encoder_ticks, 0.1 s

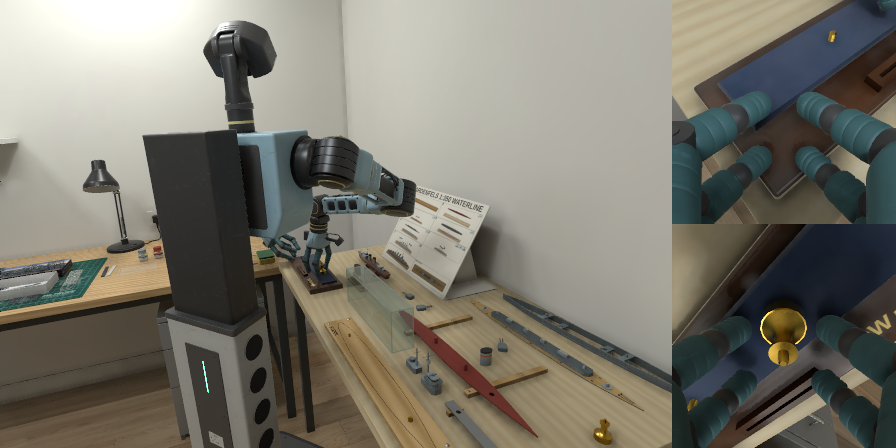R joints 63 17 -93 97 64 -76 -101, 375 33 43, 0 12 -99, -100 -5 0, 35, tips 19 -26 131, 19 26 131, -19 25 131, -19 -25 131. L joints 15 42 -24 79 102 -69 2, 470 201 45, 12 -81 -57, -99 -15 0, 13, tips 19 15 131, 19 -15 131, -19 -15 131, -19 15 131. Torso joints 731. Base. Camera -670 -658 537, 83 48 -27, 49 -87 -6
2762,2239,990,3147,2773,1186,904,35,19,-26,131,19,26,131,-19,25,131,-19,-25,131,2213,2531,1772,2951,3205,1263,2075,13,19,15,131,19,-15,131,-19,-15,131,-19,15,131,731,0,0,2048

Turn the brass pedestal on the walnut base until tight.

2809,2226,944,3125,2863,1199,460,35,19,-26,131,19,26,131,-19,25,131,-19,-25,131,2215,2527,1770,2943,3203,1263,2072,14,19,15,132,19,-15,131,-19,-23,133,-19,18,132,730,0,0,2048
